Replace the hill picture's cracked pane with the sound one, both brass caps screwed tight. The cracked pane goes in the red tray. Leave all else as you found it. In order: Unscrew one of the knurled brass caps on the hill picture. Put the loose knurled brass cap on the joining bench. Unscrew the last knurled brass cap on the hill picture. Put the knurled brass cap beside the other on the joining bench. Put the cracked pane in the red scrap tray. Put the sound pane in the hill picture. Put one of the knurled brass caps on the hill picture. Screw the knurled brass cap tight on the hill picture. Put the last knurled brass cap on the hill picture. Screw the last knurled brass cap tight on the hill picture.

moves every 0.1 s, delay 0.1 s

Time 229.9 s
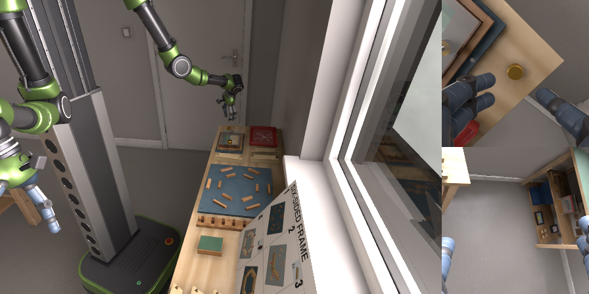C533 R407596323527568432475437427126t500425646i512574647m488574647e369579426 L515662585500600500453500588042t500530645i512471647m488471646e455572529

hold
R499504500e500505499 L499504500e500505500
R499512500e500512500 L499511500e500512500
R498519499e500520499 L499518499e500520500
R498521499e500522499 L499520499e500522499
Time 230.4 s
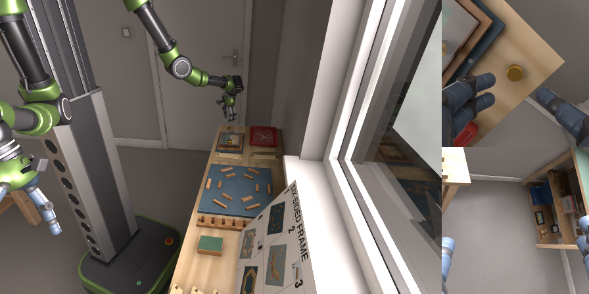C533 R407598323527568432475437427126t500425646i512574647m488574647e369581426 L515664585500600500453500588042t500530645i512471647m488471646e455573529

R498517499e500518499 L499516499e500519499
hold
hold
hold
hold
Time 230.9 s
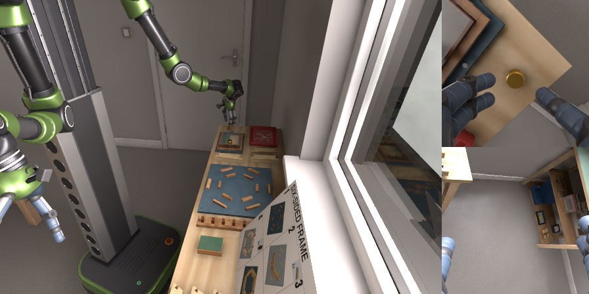C533 R407603323527568432475437427126t500425646i512574647m488574647e369587426 L515669584500600500453500588042t500530645i512471647m488471646e455579529

L499506502
L500513503
L500518503
L500519502
R499500500 L500518501500500500500
L499516500
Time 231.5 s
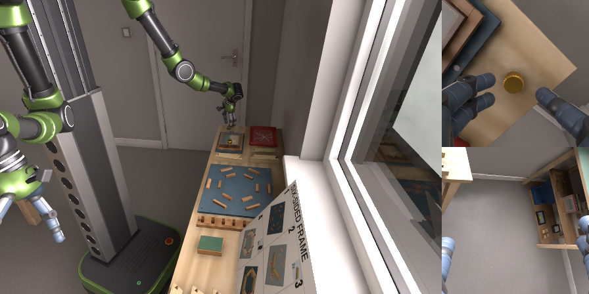C533 R407603323527568432475437427126t500425646i512574647m488574647e369587426 L516674585500600500453500588042t500530645i512471647m488471646e458577531

L499511500
hold
hold
hold
hold
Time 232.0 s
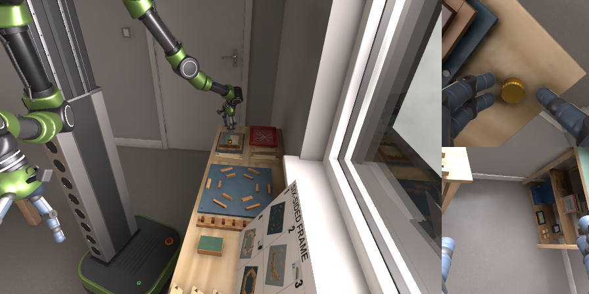C533 R407603323527568432475437427126t500425646i512574647m488574647e369587426 L516679585500600500453500588042t500530645i512471647m488471646e462574534

Lt500496500i500504500m500504500
Lt500488500i500512500m500512500
hold
Lt500498500i500501500m500501500
Lt500483494i500513496m500513496
Lt500469484i500524490m500524490
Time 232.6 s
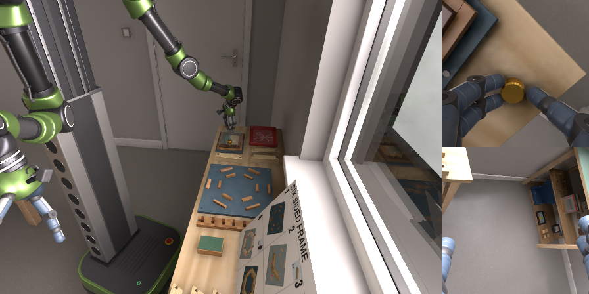C533 R407604323527568432475437427126t500425646i512574647m488574647e369587426 L516679585500600500453500588022t500519645i512480646m488481646e462574534

L499499500t500462476i500532485m500532485
L499496500t500471483i500526488m500526488
L499493500t500475486i500525489m500523490
L499488499t500478489i500524490m500522491
L499485499m500521491
